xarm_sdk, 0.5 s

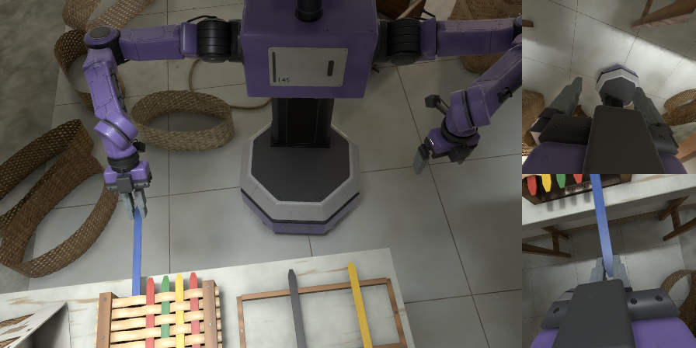R 520 -399 854, 56 9 -82, 16 -99 0, 17. L 388 311 899, 0 0 -100, 30 -95 0, 94. Base. Camera 938 -30 1835, -47 -7 -88, -6 100 -5
right.set_servo_cartesian([519.7, -399.2, 854.4, -179.9, -34.8, 9.2])
right.set_gripper_position(152)
left.set_servo_cartesian([387.6, 311.1, 899.3, -180.0, 0.1, 17.3])
left.set_gripper_position(850)
base.move(0.0, 0.0, 0.0)

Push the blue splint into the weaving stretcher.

right.set_servo_cartesian([572.9, -389.9, 853.0, -179.9, -35.0, 9.2])
right.set_gripper_position(0)
left.set_servo_cartesian([387.8, 311.3, 899.1, -180.0, 0.1, 17.3])
base.move(-0.2, 0.1, 0.0)
